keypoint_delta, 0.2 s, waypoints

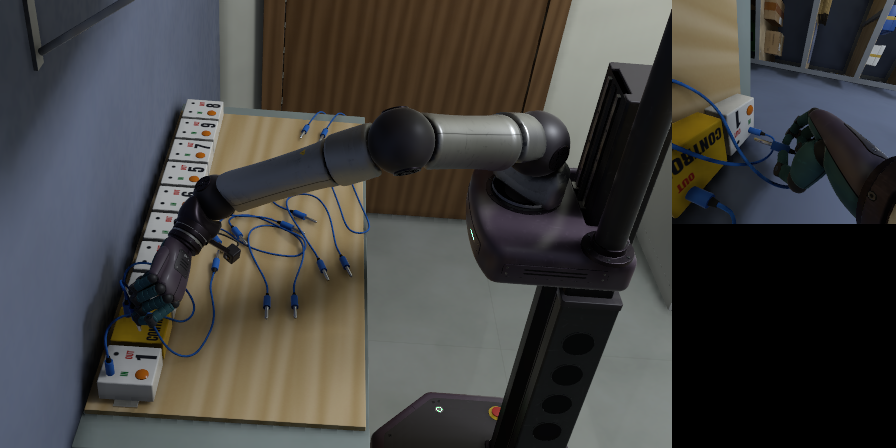R -263 963 975, -80 54 -26, 31 0 -95, 2, tips 18 34 106, 18 57 108, 7 45 62, -10 43 56, -22 42 51. Base. Camera 1111, 5 61 79, 100 -7 0

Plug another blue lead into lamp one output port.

R470535500495478471495478481t500506497i501492496m500500500r500500500l501499501 B500500500
